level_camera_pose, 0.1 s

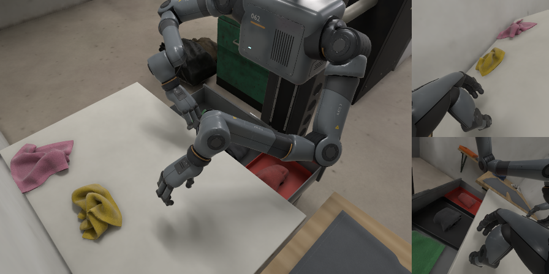R -59 762 786, 7 100 6, 64 0 -77, 49, tips 17 14 124, 27 80 125, 6 80 125, -16 80 121. L -82 728 461, -1 100 0, 89 1 45, 50, tips 17 -14 123, 27 -80 125, 6 -80 124, -16 -80 121. Base. Camera 953, 0 74 67, 100 0 0
R485691447507600506564500423049t500500500i500500500m500500500r500500500 L479682365499600500589501545050t500500500i500500500m500500500r500500500 B500500500

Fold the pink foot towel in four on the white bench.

R475689444506600504558500419044t500506500i500497500m500499500
